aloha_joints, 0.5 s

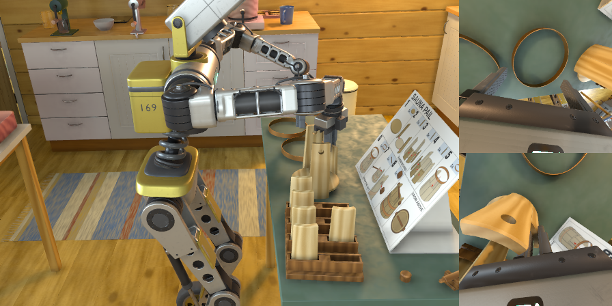R joints 94 -2 -106 72 -83 72 -63, 459 80 912, 4 5 -100, 69 72 7, 12. L joints 93 77 -113 105 -72 61 20, 385 315 884, 1 -39 -92, 2 -92 39, 110. Torso joints 422. Base. Camera 230 -1203 1581, -7 88 -47, 100 5 -4
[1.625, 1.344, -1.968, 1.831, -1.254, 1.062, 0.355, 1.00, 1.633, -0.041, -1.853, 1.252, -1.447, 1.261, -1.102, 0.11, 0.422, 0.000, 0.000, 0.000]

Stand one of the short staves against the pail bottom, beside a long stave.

[1.625, 1.344, -1.968, 1.831, -1.254, 1.062, 0.354, 1.00, 1.636, -0.037, -1.855, 1.263, -1.454, 1.253, -1.094, 0.29, 0.422, 0.000, 0.000, 0.000]
